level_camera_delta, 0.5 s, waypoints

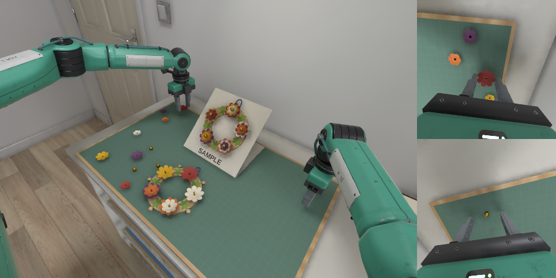R 306 526 371, 0 100 0, -69 0 -72, 64. L -108 513 825, 0 100 0, 72 0 69, 42. Base. Camera 574, 1 65 76, 100 -1 0

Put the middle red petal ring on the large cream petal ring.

R500499500 L504486298500528501499 B500500500
